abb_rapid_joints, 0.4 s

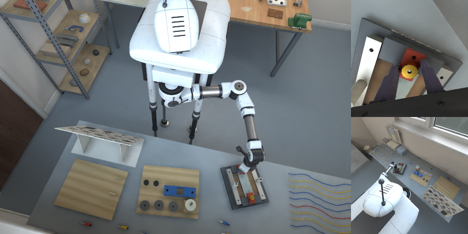R joints -113 94 99 97 87 79 136, 464 481 68, 1 0 -100, -87 49 -1, 38. Torso joints 669. Base. Camera 888 141 1284, -48 -8 -87, -22 98 3
MoveAbsJ [-113.1,94.4,99.3,96.9,86.6,79.5,136.4], vmax, fine, tool0;
g_MoveTo 38.4;
Set_torso [668.7];
Set_base [0.0,0.0,0.0];

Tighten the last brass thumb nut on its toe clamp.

MoveAbsJ [-112.8,95.0,100.1,96.6,85.7,78.9,80.8], vmax, fine, tool0;
g_MoveTo 34.4;
Set_torso [669.9];
